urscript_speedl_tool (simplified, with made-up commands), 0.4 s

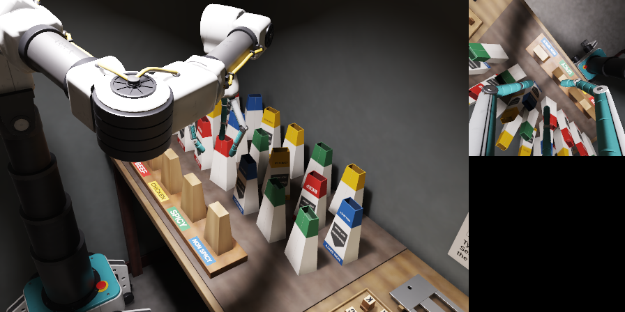R -20 542 811, -2 100 1, -78 -2 63, 68, tips 0 -40 200, 35 20 199, -35 20 200. Base. Camera 1616, 2 58 82, 100 -3 0

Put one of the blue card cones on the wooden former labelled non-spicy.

speedl(in_tool([-0.013, 0.007, 0.000, 0.02, 0.00, -0.05]), a=5)
rq_move(155)
set_thumb([0.000, 0.000, 0.000])
set_index([0.000, 0.000, 0.000])
set_middle([0.000, 0.000, 0.000])
set_base([0.000, 0.000, 0.000])
